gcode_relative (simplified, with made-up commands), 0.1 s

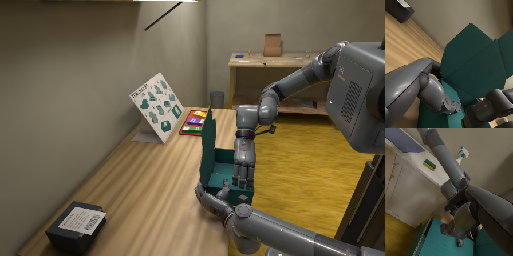R 387 123 996, 2 17 -99, 3 99 17, 32, tips 17 23 123, 26 71 125, 6 71 124, -15 71 121. L 494 111 960, 4 -100 -6, -100 -4 9, 60, tips 17 -9 124, 27 -85 125, 6 -85 125, -16 -85 120. Base. Camera 417 685 1506, 22 -85 -49, -97 -22 -4

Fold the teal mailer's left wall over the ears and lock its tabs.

T1 G91 G1 X0.5 Y0.2 Z-11.2 A0.2 B0.2 C0.3 S31.6
T2 G91 G1 X0.0 Y0.0 Z0.0 A0.0 B0.0 C0.0 S45.1
